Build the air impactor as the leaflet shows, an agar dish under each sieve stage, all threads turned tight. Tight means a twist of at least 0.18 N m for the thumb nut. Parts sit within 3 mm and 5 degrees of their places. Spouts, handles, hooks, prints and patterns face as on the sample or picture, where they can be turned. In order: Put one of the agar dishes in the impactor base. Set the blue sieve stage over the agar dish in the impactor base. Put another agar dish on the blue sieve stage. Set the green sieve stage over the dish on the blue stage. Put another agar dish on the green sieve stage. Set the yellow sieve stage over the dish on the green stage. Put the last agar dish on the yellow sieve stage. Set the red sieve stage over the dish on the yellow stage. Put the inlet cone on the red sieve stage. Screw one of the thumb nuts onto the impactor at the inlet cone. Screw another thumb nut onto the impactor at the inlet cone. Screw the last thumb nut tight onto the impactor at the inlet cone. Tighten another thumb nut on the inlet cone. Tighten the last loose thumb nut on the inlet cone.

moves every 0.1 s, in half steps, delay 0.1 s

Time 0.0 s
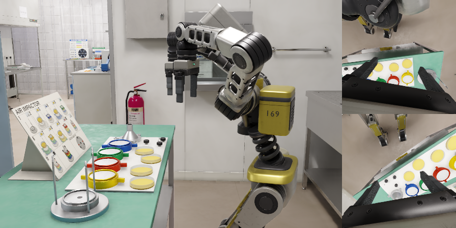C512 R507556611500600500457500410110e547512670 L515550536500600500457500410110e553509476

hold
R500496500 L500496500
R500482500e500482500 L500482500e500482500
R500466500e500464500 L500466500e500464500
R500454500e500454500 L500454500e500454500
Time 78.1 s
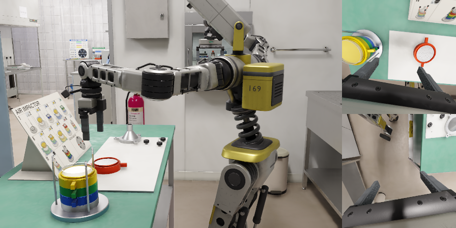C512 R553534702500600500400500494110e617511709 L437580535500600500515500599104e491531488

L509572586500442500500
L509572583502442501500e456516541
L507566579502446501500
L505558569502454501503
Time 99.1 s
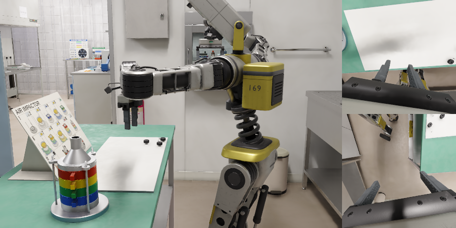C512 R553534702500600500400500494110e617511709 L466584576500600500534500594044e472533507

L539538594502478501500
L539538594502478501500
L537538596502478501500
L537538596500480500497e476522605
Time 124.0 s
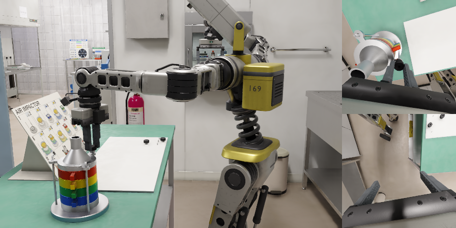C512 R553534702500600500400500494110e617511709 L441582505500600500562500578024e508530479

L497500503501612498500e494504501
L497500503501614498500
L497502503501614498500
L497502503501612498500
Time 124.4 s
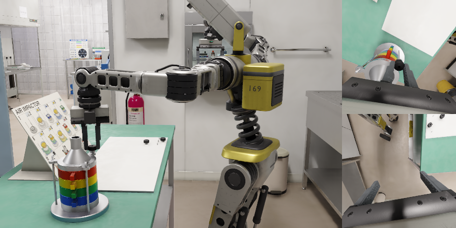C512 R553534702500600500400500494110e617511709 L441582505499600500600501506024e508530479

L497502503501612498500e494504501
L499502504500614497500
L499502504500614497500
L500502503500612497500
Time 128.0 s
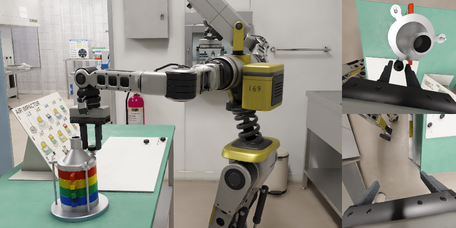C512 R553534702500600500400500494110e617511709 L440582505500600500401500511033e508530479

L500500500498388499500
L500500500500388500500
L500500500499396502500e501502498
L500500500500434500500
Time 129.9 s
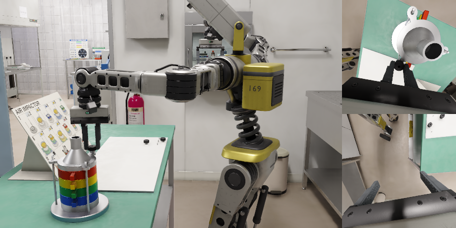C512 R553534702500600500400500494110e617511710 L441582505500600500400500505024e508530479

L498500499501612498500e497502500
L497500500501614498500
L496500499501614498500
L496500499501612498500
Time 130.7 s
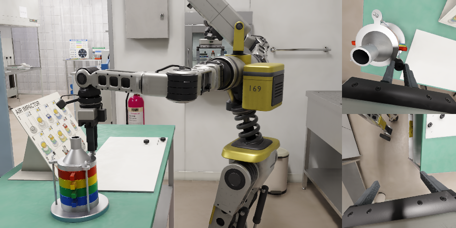C512 R553534702500600500400500494110e617511709 L441582505499600500525500597024e508530479

L496500502501614498500
L496500502501614498500e494504501
L497500503500612497500
L497500503500612497500
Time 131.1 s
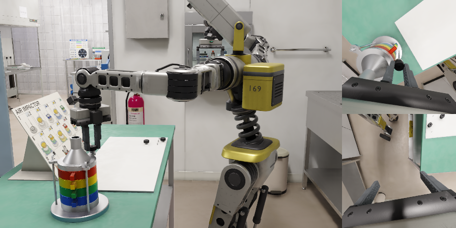C512 R553534702500600500400500494110e617511709 L441582505499600500589501546024e508530478

L497500503500614497500
L497502503500614497500e494504501
L499502504500612497500
L499502504500612497500
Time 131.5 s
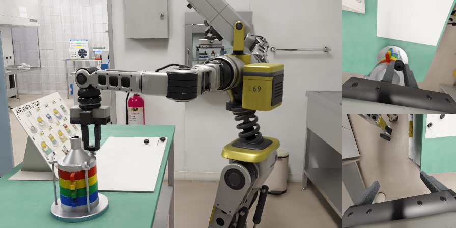C512 R553534702500600500400500494110e617511709 L441582505499600500594501465024e508530479

L499502504500614497500
L500502503500614497500e494504501
L500502503500612497500
L500502503498612499500
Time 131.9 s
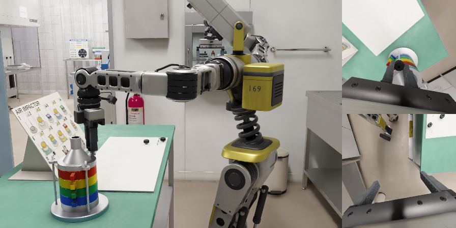C512 R553534702500600500400500494110e617511709 L440582505499600501537501407024e508530479

L500502503498606499510
L500502503498566499509
L500500500498524499500
hold
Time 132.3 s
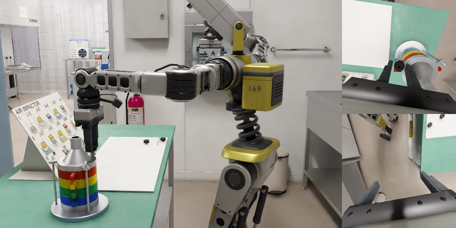C512 R553534702500600500400500494110e617511709 L440582505500600501479500402034e508530479

L500500500498494499500
L500500500500458500500
L500500500500422500500e498506499
L501500498500404500500
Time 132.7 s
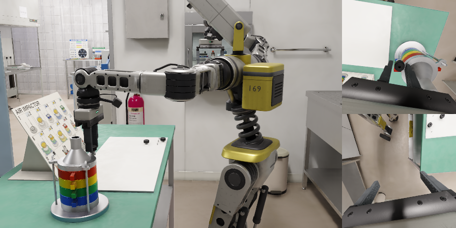C512 R553534702500600500400500494110e617511709 L440582505500600500490500401033e507529479

L500500500499400502500
L500500500497400500500
L500500500498400499500
L500500500500400500500e498506499
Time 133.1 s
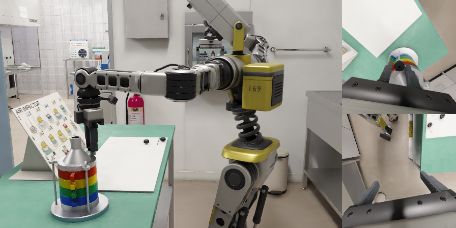C512 R553534702500600500400500494110e617511709 L441582505500600500558500419033e508530479

L500500500500400500500
L500500500499402502500
L500500500499402502500
L500500500499400502500
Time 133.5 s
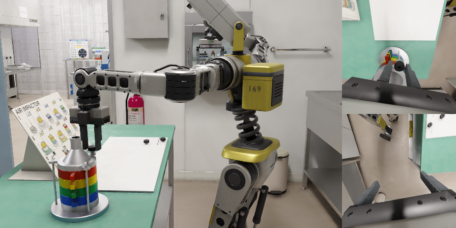C512 R553534702500600500400500494110e617511709 L440582505500600500598500479033e507530479

L500498500500400500500e498504499
L500500500500400500500
L500500500500400500500
L500500500500400500500
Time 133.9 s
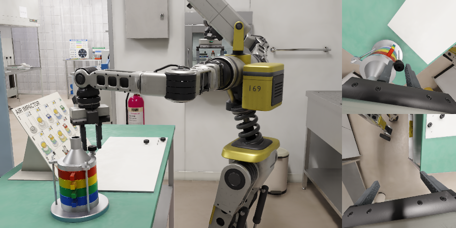C512 R553534702500600500400500494110e617511709 L440582505500600500586500551033e507530479

L500500500499408502500
L500500500499442502500e498506499
L500500500500478500500
hold
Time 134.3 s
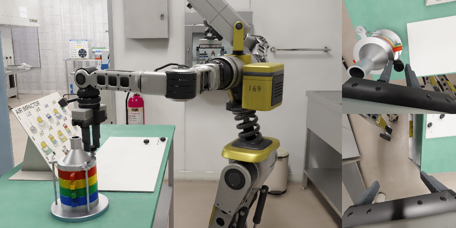C512 R553534702500600500400500494110e617511709 L441582505500600500541500591033e508530479

L500500500500500500481
hold
hold
hold
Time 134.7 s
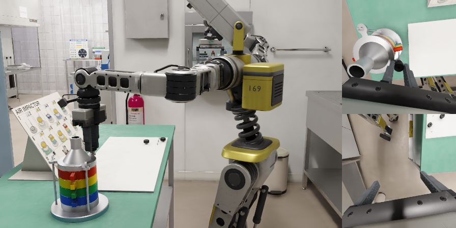C512 R553534702500600500400500494110e617511709 L441582505500600500539500592024e508530479

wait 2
L500500500500542500508
L500500500500584500500
L500500500500598500500
L500500500500598500500
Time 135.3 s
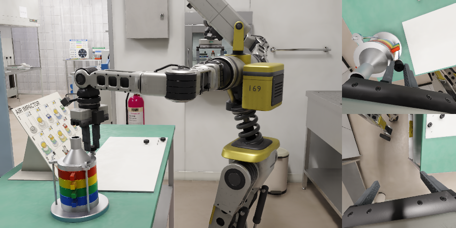C512 R553534702500600500400500494110e617511710 L441582505500600500565500576025e508530479

L500500500501600498500e498506499
L498500499501600498500
L498500499501600498500
L498500499501600498500
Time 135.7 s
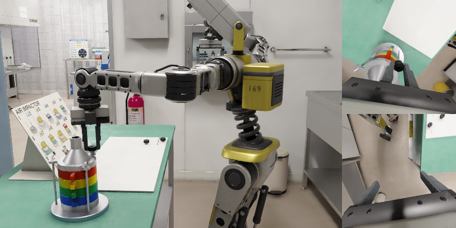C512 R553534702500600500400500494110e617511710 L441582505500600500599500513025e508530479

L498500499501600498500
L498500499501600498500e497502500
L498500499501600498500
L498500499500598500500
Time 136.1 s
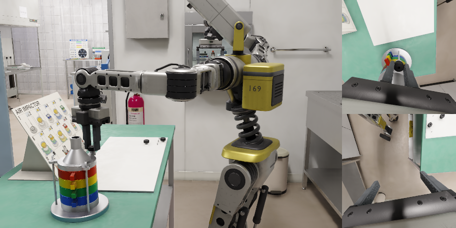C512 R553534702500600500400500494110e617511709 L441582505500600500582500442025e508530479

L497500500500598500500e494504501
L497500500500600500500
L497500500500600500500
L497500500501594498510
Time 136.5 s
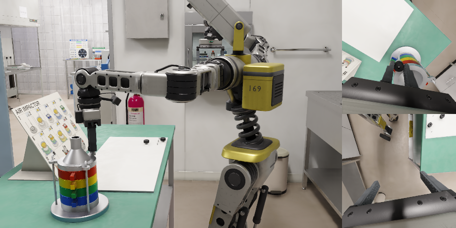C512 R553534702500600500400500494110e617511709 L441582505500600500522500402025e508530479

L497500500501560498508
hold
hold
hold
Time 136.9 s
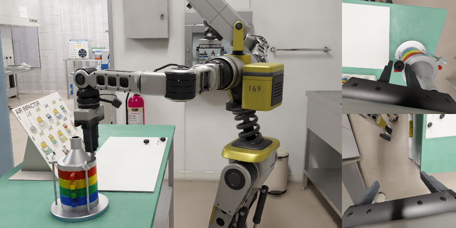C512 R553534702500600500400500494110e617511709 L441582505501600500477500403033e507530479

hold
L500476500
L499446502
L499418507500496500500e489506504
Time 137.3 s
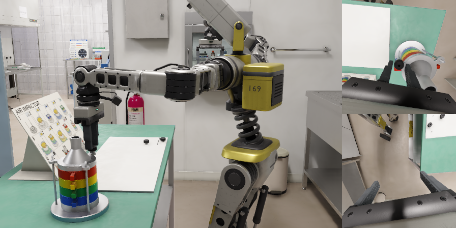C512 R553534702500600500400500494110e617511709 L441579505501600500478500403033e507530479

L503410518500486500500e481508507
L513438550500458500500
L521476585500430500500
L523504600498418499500
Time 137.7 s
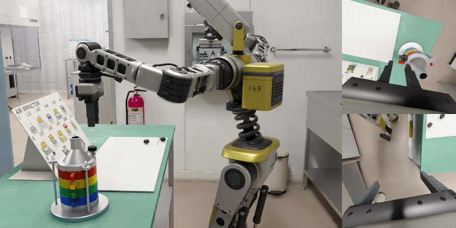C512 R553534702500600500400500494110e617511709 L442564513500600500499500400033e504530480

L523516600498416499500
L525524599500414500500
L525530599500414500500
L523534597500414500500
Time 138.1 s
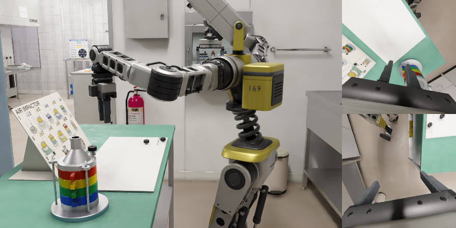C512 R553534702500600500400500494110e617511710 L448568537500600500564500423033e495530485

L523536597500414500500
L523536597502414501500
L524534596500414503503
L523534594499412502500
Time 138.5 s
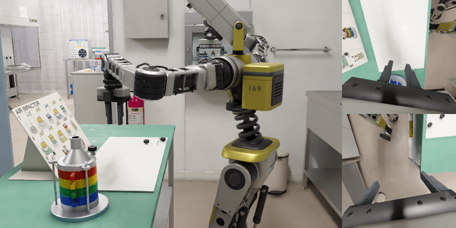C512 R553534702500600500400500494110e617511710 L452575556500600500595500468033e487531491

L522536596500412500500e443508562
L523538597500414500500e445508566
L523534597502414501500e450512573
L523534594502414501500e455514577
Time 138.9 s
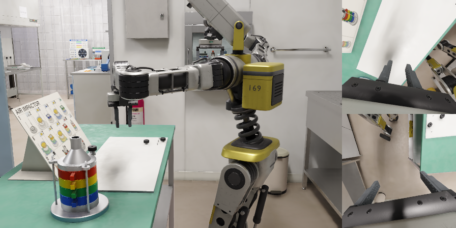C512 R553534702500600500400500494110e617511710 L458584579500600499592500538036e471534509

L523534597502414501500
L522536596499414502500
L523536597500414500500
L524536596502414501500
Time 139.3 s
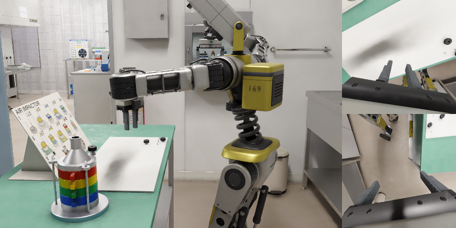C512 R553534702500600500400500494110e617511709 L462592600501600500552500586036e463538528

L523536594500414503500
L523536594500414500500
L523534597502414501503
L523534597502414501500
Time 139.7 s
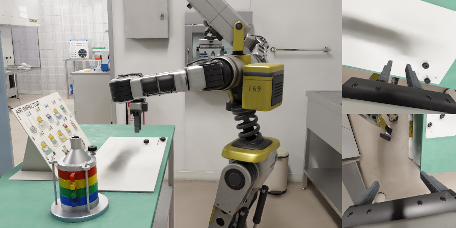C512 R553534702500600500400500494110e617511709 L467598618501600500498500600037e461542544

L523536594502416501500
L522536589500422500500
L520532579499430502500
L515530560500450503500
